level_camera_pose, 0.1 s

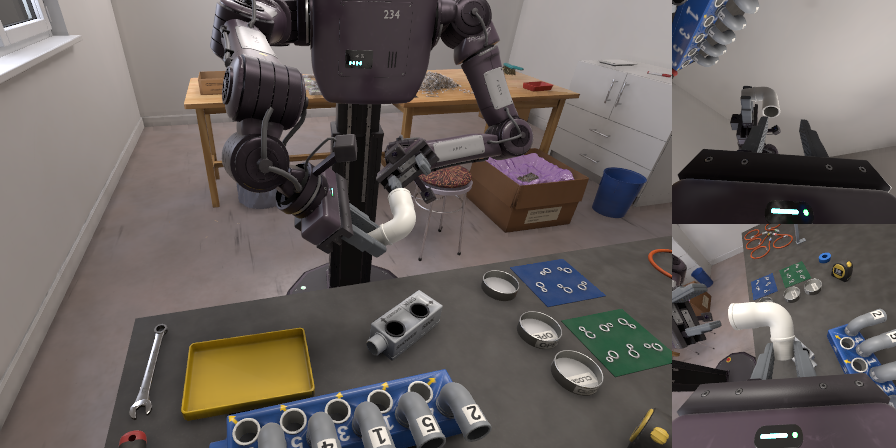R 62 324 457, 73 66 17, 7 18 -98, 27. L 130 286 577, -11 -22 -97, 72 -69 8, 45. Camera 543, 1 55 84, 100 -2 0
R516581364573566517507518402027 L532572394489478403572431508045

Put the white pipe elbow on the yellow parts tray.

R507587362565575511488525404000 L533572397490478403572431508045
